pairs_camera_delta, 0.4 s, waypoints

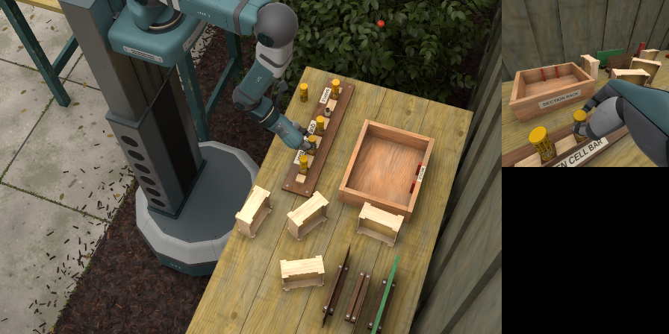R 172 -76 1828, 66 16 74, 34 81 -48, 10, tips 16 29 125, 16 63 125, 7 45 64. Camera 1662, -8 -48 -87

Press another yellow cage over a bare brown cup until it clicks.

position x=+0 y=-1 z=-2 rotation rx=+0.1 ry=+0.1 rz=-0.2 grip=-2 thumb thumb_x=-1 thumb_y=+0 thumb_z=+0 index index_x=+0 index_y=+0 index_z=+0 middle middle_x=+0 middle_y=-1 middle_z=+2
